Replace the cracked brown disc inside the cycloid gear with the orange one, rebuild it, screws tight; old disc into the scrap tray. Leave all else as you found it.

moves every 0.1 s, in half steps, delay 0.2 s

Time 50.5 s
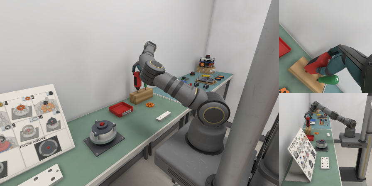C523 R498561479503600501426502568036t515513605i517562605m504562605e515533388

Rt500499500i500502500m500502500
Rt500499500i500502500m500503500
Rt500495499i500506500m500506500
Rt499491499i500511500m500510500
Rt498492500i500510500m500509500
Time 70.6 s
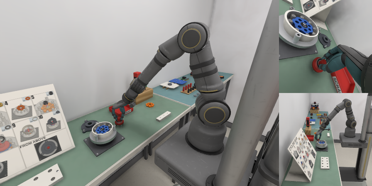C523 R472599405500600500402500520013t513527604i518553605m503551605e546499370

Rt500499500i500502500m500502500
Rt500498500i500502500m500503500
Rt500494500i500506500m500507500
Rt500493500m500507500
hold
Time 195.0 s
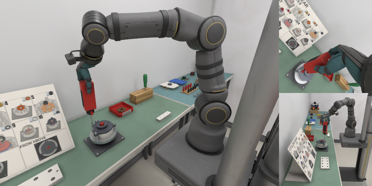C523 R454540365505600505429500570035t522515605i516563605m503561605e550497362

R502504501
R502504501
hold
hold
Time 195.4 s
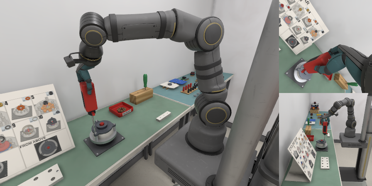C523 R455541365506600506429501570035t522515604i516563605m503562605e549497362

Rt497520496
hold
hold
R500500503t499529491i500480495m501491497
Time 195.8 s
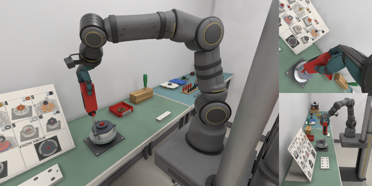C523 R455541365506600506429501570035t521515605i516563605m503562605e549497362

R500504503t500536487i500476493m501489496
R500508503t500537486i500474492m501487495
R502512504
R502514504
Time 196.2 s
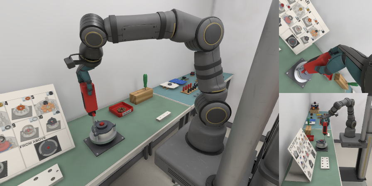C523 R454541365506600506429501570035t521515605i516563605m503561605e549497362

R500514503
R500514503
hold
R500514503t496536487i502474492
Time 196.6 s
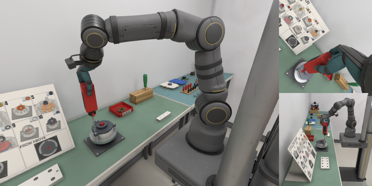C523 R455542365506600505429500570033t523516604i515563605m503561605e549497362

hold
R500514503
hold
R500514503
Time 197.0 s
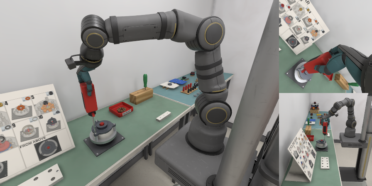C523 R455542365506600505429500570034t522516604i515563605m503561605e550497362

hold
hold
Rt496536486
hold
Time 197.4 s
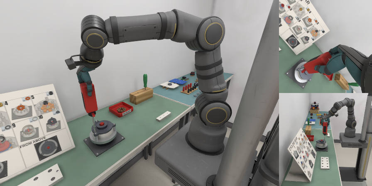C523 R455542365506600505429500570034t522516604i516563605m503561605e550497362

R500514503
hold
hold
hold
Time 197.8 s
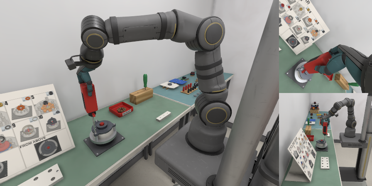C523 R455542365506600505429500570034t521515604i516563605m503561605e550497362

hold
hold
hold
hold
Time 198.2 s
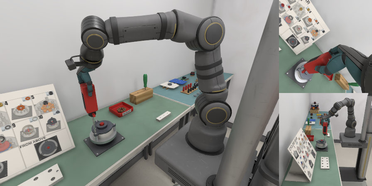C523 R455542365506600505429500570034t520515604i516563605m503561605e550497362

hold
R500512503
hold
hold
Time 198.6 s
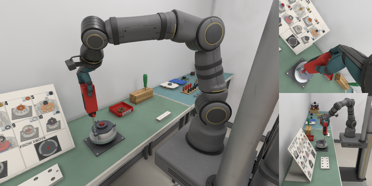C523 R455543365506600505429500570034t520515604i516563605m503561605e550497362

Rt496537486m501488496
hold
R500512503
hold
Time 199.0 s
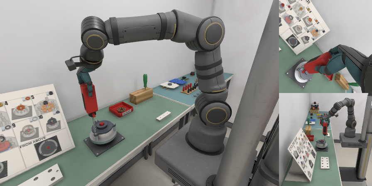C523 R455543365506600505429500570035t519515605i516563605m503562605e550497362

Rt503537486m501485496
hold
Rt510538485i500476492
hold
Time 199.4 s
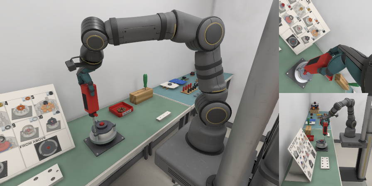C523 R455543365506600506428500570036t509514604i517562605m503564605e550497362

Rt517539485i499479493m499484495
Rt520540485i499480494m498483495
Rt522540484
Rt523541483
